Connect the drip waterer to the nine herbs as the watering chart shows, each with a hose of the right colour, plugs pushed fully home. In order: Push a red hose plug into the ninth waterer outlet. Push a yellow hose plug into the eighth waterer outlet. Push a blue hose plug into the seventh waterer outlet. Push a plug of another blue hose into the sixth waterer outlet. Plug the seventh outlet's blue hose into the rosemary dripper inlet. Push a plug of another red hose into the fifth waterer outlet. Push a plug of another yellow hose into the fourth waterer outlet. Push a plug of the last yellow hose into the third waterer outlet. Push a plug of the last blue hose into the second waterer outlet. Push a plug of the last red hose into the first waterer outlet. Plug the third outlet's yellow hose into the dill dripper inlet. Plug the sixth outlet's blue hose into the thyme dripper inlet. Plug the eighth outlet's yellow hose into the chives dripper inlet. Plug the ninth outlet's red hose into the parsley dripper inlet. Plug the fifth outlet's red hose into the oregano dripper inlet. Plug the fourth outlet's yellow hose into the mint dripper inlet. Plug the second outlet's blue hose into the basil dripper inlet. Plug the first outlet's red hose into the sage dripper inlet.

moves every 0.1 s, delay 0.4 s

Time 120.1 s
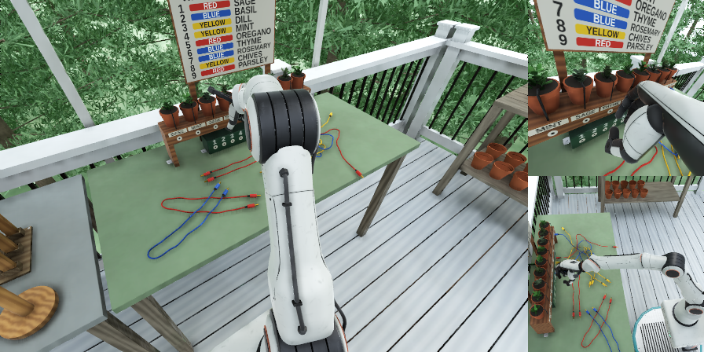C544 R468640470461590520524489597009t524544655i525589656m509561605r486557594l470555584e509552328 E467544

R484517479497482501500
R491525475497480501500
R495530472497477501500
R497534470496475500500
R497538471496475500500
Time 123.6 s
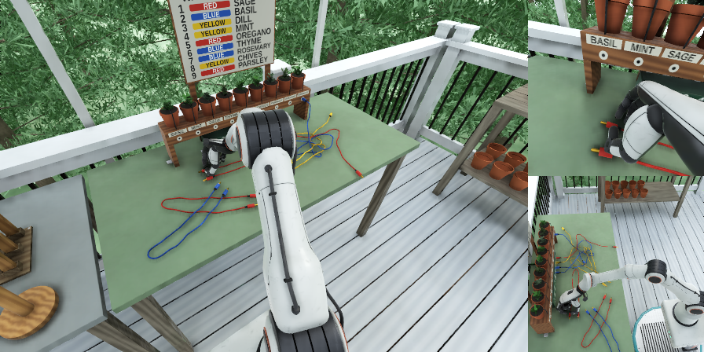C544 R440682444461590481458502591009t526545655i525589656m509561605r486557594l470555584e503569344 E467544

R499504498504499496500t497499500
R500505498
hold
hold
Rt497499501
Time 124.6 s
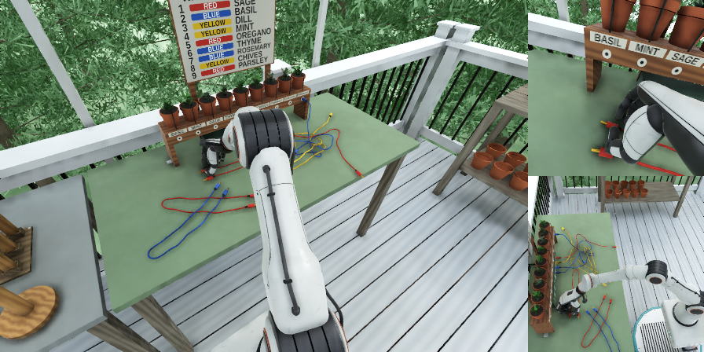C544 R440682444466592482458502591009t525544654i525589656m509561605r486557594l470555584e502568343 E467544

Rt498501501i500495500
Rt498497501i500499500
Rt498500499i500499498m500501499r500501498l500500499
Rt500502498i501497498m500500496r500500496l500500496
Rm500500495r500500496l501500496
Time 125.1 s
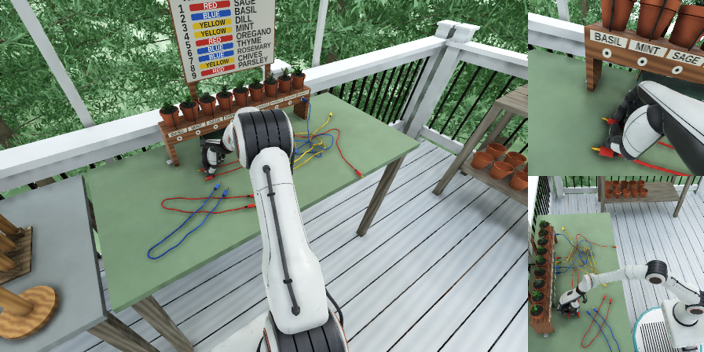C544 R440683444466592482458502591000t526552654i526581657m509561605r486557594l470555584e502568343 E467544

Rt500503499m500500495r500500496l501501496
Rm500500495r500500496l501501496
Rm500500496r500500496
R500499499t500505499i500496499m500500496r500501496l500501497
R500495499t501511496i501491496m500501497
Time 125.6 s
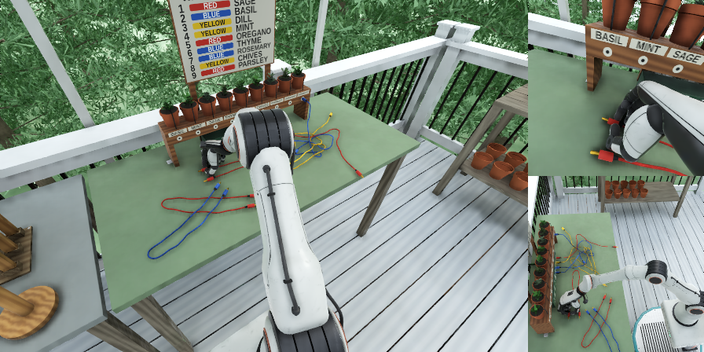C544 R440683444465592483458501591000t525551654i526580656m509562601r486557590l470555581e502568343 E467544

R500490499t502514494i502487494m500501497r499501497l500501498
R500486499t502509496i502491496m500501496r499501497l500501498
R502482499500501500500t501507497i501493497m500501496r500501497l500501498
R505468502501504500500r500502498l500501498
R509456504501508500500t501508496i501492496r500502498
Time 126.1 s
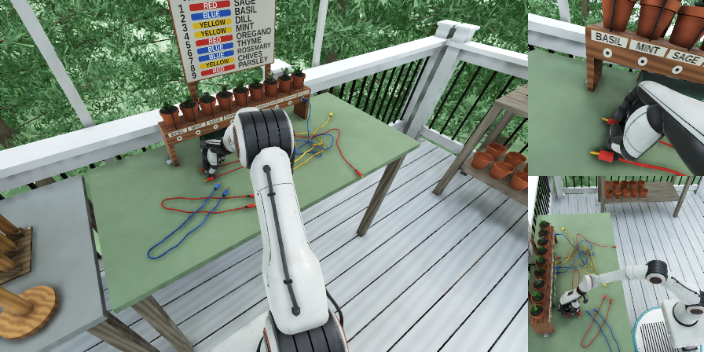C544 R440682444465592483458501591000t525552654i526580656m509562594r486558584l470557576e503567343 E467544

R513453506502513501500t502510495i502490495
R516458508502516501500t502512494i502489494r499502499
R517459509502518500500t502513494i502487493
R519460510503518500500t502515493i503485492
R521464511503517500500t503517491i503484491
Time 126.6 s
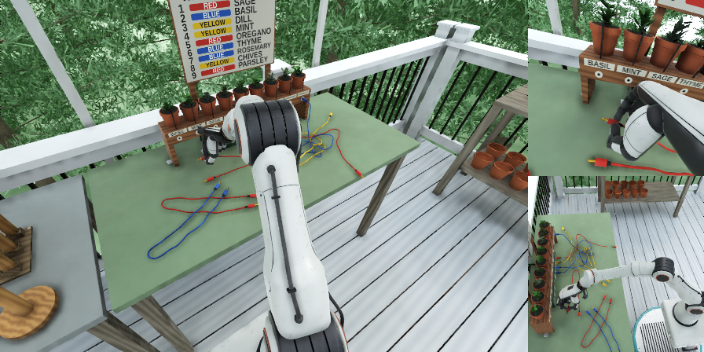C544 R442666446463592488467499594000t525552654i526580657m509564590r486560580l469559573e504560337 E467544

R523469513502516499500
R527477515502516499500r500500499
R531486518503516499500
R533493520503516499500
R534496521503516499500
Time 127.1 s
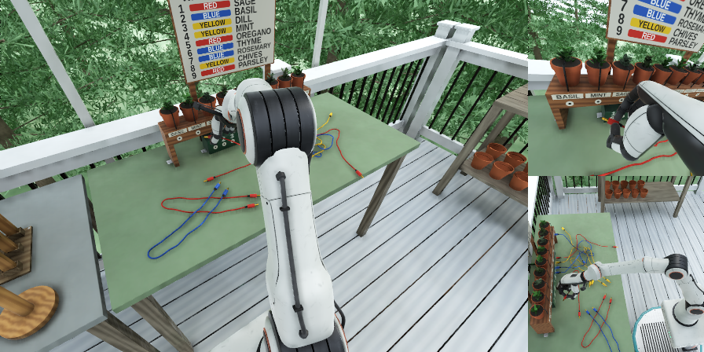C544 R452645453460591505500494600000t525553654i526579656m509564590r485561580l469559572e507550325 E467544

R534500520502516498500
R533505519502516498500
R531511519503517498500
R528518517503517498500
R523525514503516498500
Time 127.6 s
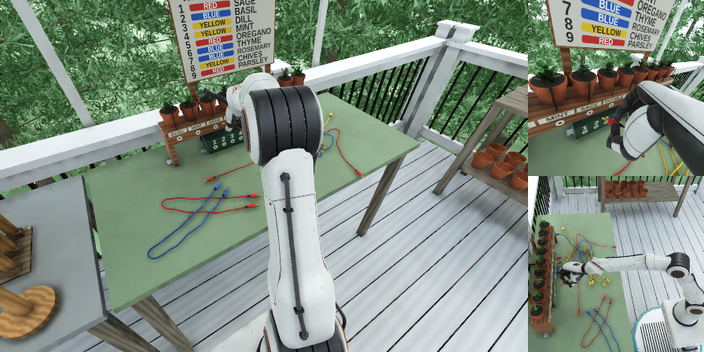C544 R470640465464591521530490595000t525553654i526579656m509564590r486561579l469559572e509548324 E467544

R521531513503517498500
R519536512503518497500
R517540511503519497500
R514541511503519497500
R509541516503517497500
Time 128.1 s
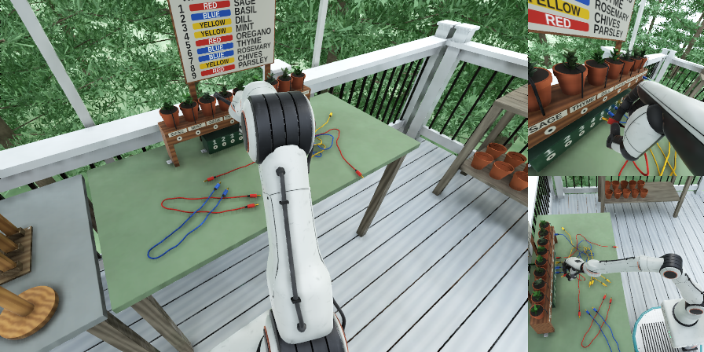C544 R484648474473591532553487583000t525553654i526579656m509564590r486561579l469559572e508553330 E467544

R500540522502514498500
R496530518501509498500
R497514507501504498500
hold
Rt503516492i503486493m500501499
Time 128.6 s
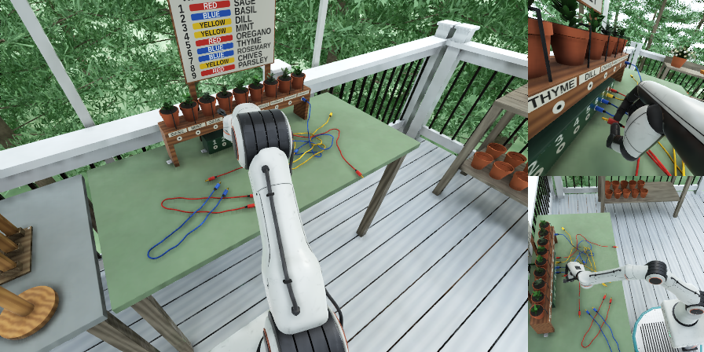C544 R493671483490590542578481559000t525553654i526579656m509564590r486561579l469559572e502568343 E467544

Rt502511495i502490496m500501498r500501499l500501499
Rt502508496i501493497
R499500501500501500500
R496502507499503500500m500500501
R493503510499504500500l501500501
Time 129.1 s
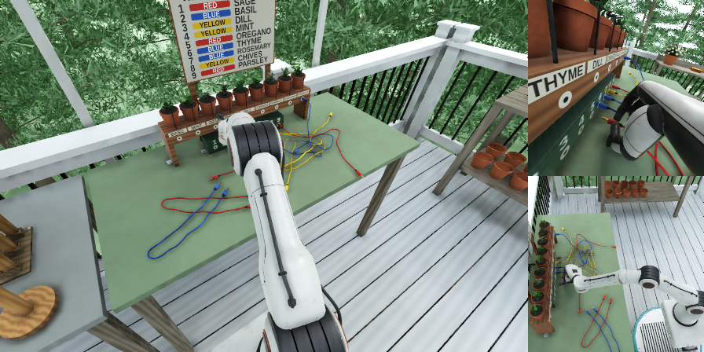C544 R492677486494590544581479554000t526553654i527579656m509564589r486561579l469559572e498578349 E467544

R492502509t501510496i502491496
R494499508t501512495i502489495
R497498506t501514494i502488494
R498498503t502515492i503486492
R498497502t501512494i502489494
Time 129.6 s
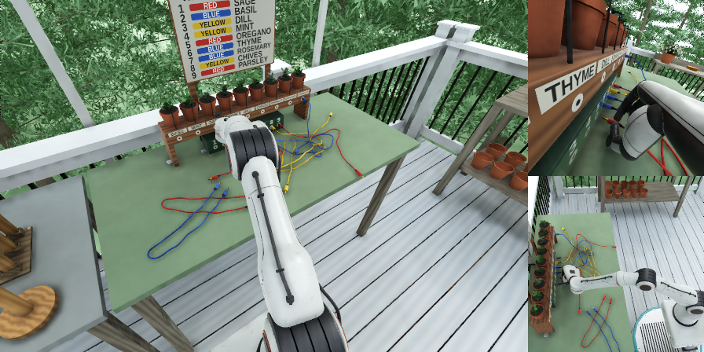C544 R490678489496590543583480552000t526552654i526580657m509565588r486562579l468560572e496583351 E467544

R498496502t501509496i501492496m500500499
R497496503t502510495i501490495
R496497504t503512494i502488494m500499500
R496497504t504514493i503486493
R496497504t504516492i503485492m500500501
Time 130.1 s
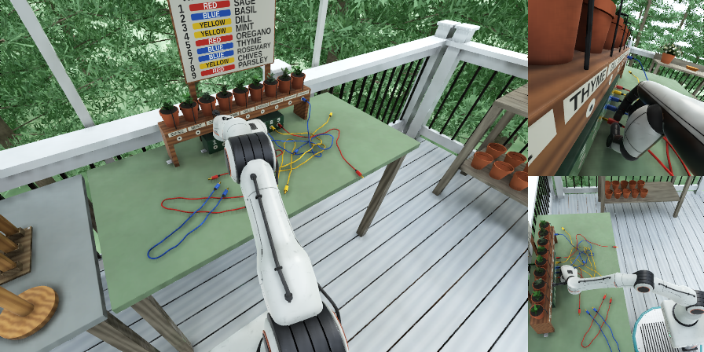C544 R488678492496590543584480551000t525553654i526580657m509565589r486562579l469560572e495587353 E467544

R496498505t504518491i503483491
R495498505
Rt506517491
hold
hold
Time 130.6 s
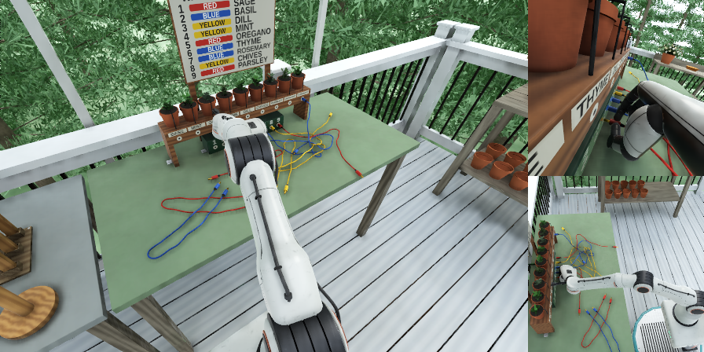C544 R487677493496590543584480551000t524553654i526580657m509564589r486562579l469560572e495588354 E467544

hold
R499498498
R502498494
R504498492
R506499491t503514493i502488494m500500499
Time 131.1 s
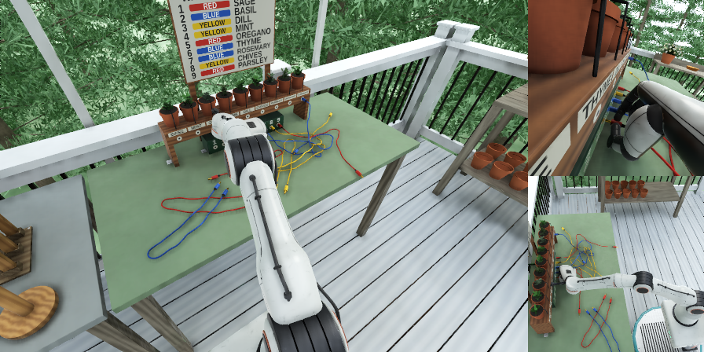C544 R487677494496590543584480551000t524553654i526580657m509564589r486562579l469560572e494590354 E467544

R504499493t502510495i501492496l500500499
Rt502509496i501493497
Rl501500500
hold
hold
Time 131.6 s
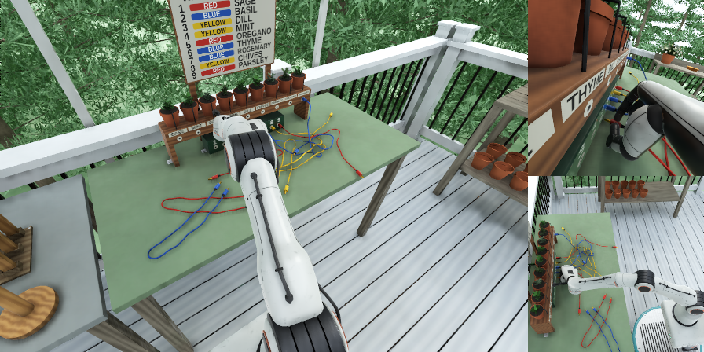C544 R488677491496590543583479551000t526552654i526579657m509564589r486562579l469560572e495585352 E467544

R500501503499498499500
R499502506499497499500
R498502506500498500500
R497499504
R498498502
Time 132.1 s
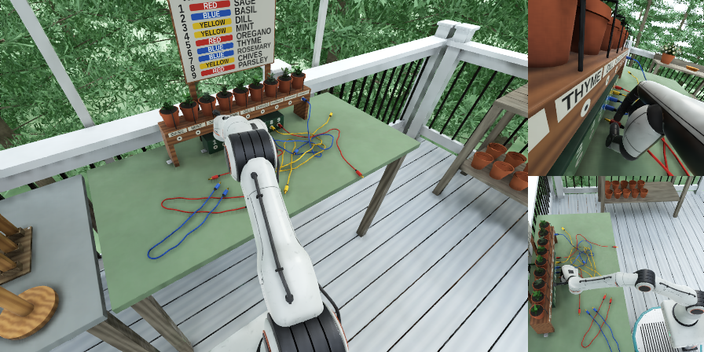C544 R489677491496590543583479552000t527552655i526580657m509564588r486562579l469560571e496585352 E467544

R498496501
R498495501
R497495502t502510494i502491495m500500501l500499501
Rt502512493i502489494
R498497501t503514493i503488494
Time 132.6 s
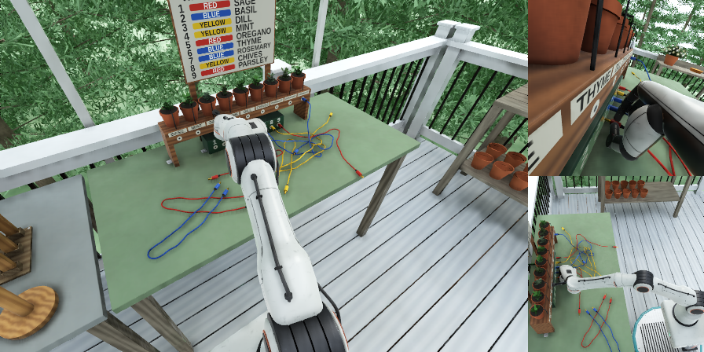C544 R488678493495591542582479554000t527552655i526580657m509564588r486562579l469560571e495588353 E467544

Rt503516492i503486493l501500500
Rt503517491i503484492
Rt503518490i502483490
hold
R500499497t504518490
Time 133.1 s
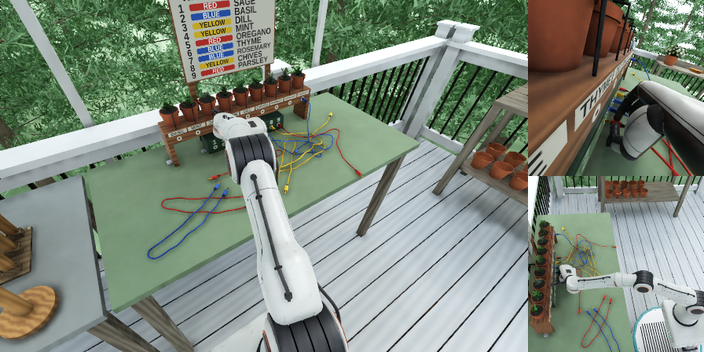C544 R487677494495591542582479554000t526552654i527580657m509564589r486562579l468559572e495588354 E467544

R503499493
R504499493i503484491
R503498496t503513493i502489494m500500499
Rt502509496i501493497l500501499
hold
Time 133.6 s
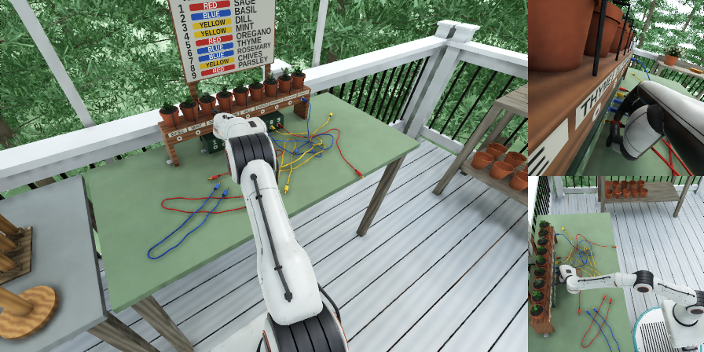C544 R487677493495591542582479554000t526552655i526580657m509564589r486562579l469559572e495588353 E467544

Rl501500500
R500499498
hold
hold
hold
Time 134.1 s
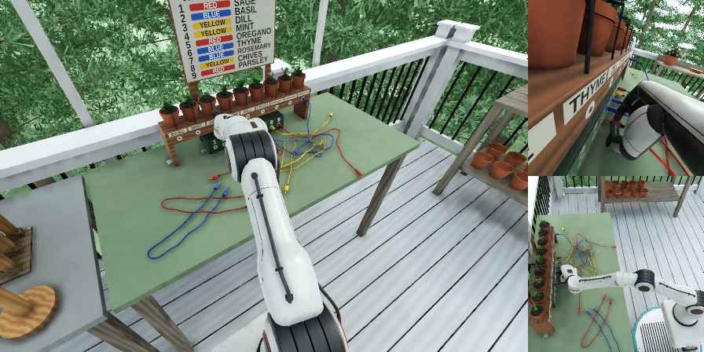C544 R488676492495591542582479554000t527552655i526580657m509564588r486562579l468560571e496586352 E467544

R499498500501500501500
R498498500502501501500
R497498501
R497499502
R499499503
R500499502
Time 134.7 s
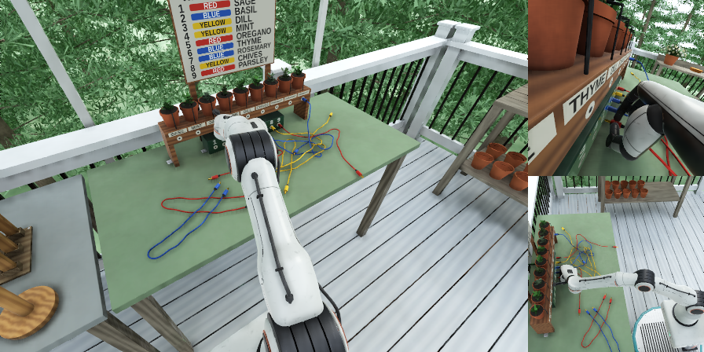C544 R488676492495590543582479553000t527552655i526580658m509564588r486562579l469560571e496585352 E467544

R500500502
R499499502t502511494i502491495m500500501
Rt502510495i502492496
R500499500t501509495i501493497
Rt501511494i501492496
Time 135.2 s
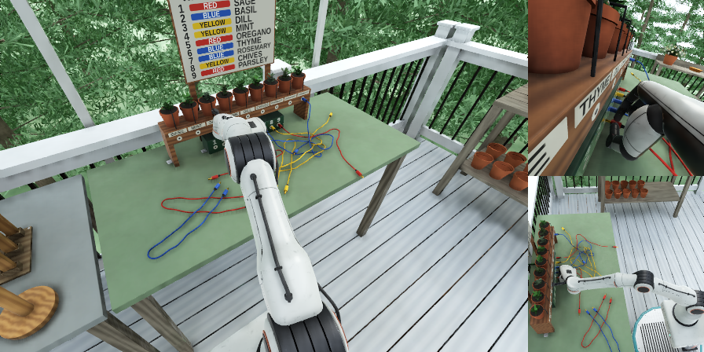C544 R487676494495590544582479553000t526552655i526580657m509564588r486562579l469560571e495587353 E467544

Rt502513493i502490495
Rt502515492i502488494
R500498500t503517491i503486493
R499498501t503517490i503486492
R499499502t502517491
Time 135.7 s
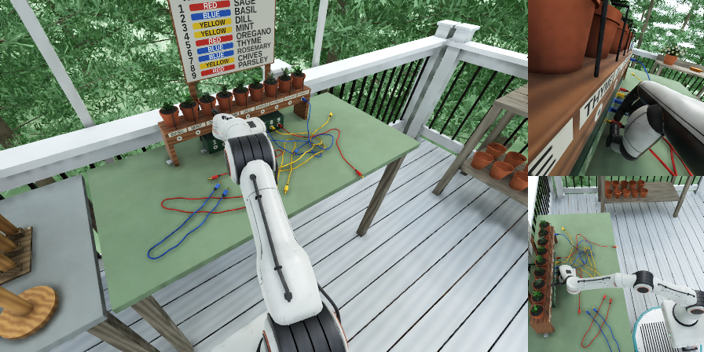C544 R486676494495590544582479553000t526552655i526580657m509564589r486562579l469560571e495588353 E467544

R498498503t503518490i502484491
R497498503
hold
R499499501
hold
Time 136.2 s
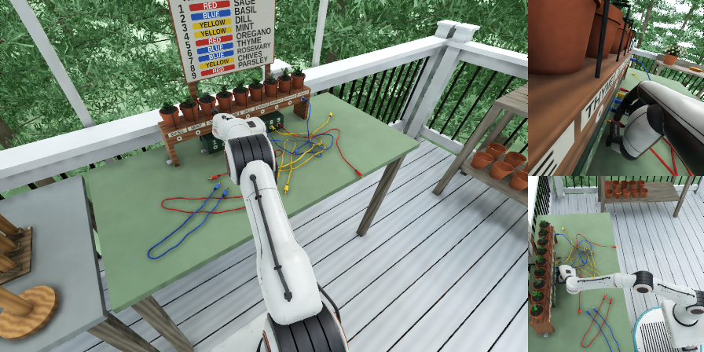C544 R486676495495590544582479553000t526552655i527580657m509564589r486562579l469560571e495589354 E467544

hold
R500499500t502512494i502490495
Rt500503499i500497499
Rt500499500i500501500
R500499499t500498500i500502500
R503500496501500501500t501498500i500503500
R506500492502499501500t500497500
